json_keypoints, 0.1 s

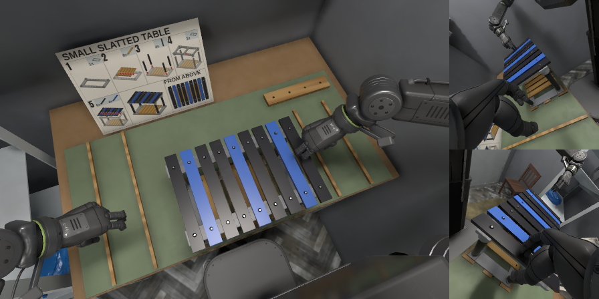R 357 -201 250, 0 -9 -100, 0 100 -9, 34, tips 13 14 105, 19 60 105, 5 61 104, -8 33 56, -18 33 50. L 337 300 291, 0 0 -100, -20 98 0, 40, tips 13 -13 105, 20 -65 105, 6 -66 105, -9 -33 56, -18 -33 50. Base. Camera 212 102 847, 35 -15 -92, -35 -94 2
{"right": {"points": [356.7, -190.2, 369.5, 357.2, -227.6, 252.4, 357.3, -174.1, 247.6], "thumb": [13.0, 14.4, 105.0], "index": [19.5, 60.5, 104.6], "middle": [5.0, 61.2, 104.5], "ring": [-7.9, 33.3, 55.7], "little": [-17.8, 33.0, 50.1]}, "left": {"points": [336.1, 300.1, 410.5, 330.6, 329.7, 290.5, 342.7, 270.8, 290.5], "thumb": [12.8, -12.8, 104.8], "index": [19.7, -65.5, 105.3], "middle": [5.5, -65.6, 104.9], "ring": [-8.6, -33.5, 55.5], "little": [-18.2, -32.9, 49.7]}, "base": [0.0, 0.0, 0.000]}

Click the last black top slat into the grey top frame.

{"right": {"points": [357.0, -190.9, 358.1, 357.2, -231.5, 241.6, 357.2, -174.1, 235.8], "thumb": [13.1, 14.5, 105.0], "index": [20.5, 65.0, 105.1], "middle": [5.0, 64.6, 105.3], "little": [-17.4, 32.9, 49.5]}, "left": {"points": [337.5, 299.2, 410.4, 331.8, 329.0, 290.4, 344.0, 270.0, 290.3], "thumb": [12.8, -12.7, 104.8], "index": [19.6, -66.1, 105.2], "middle": [5.5, -65.7, 104.9], "ring": [-8.7, -33.4, 55.5], "little": [-17.8, -33.0, 49.3]}, "base": [0.2, -0.2, 0.000]}
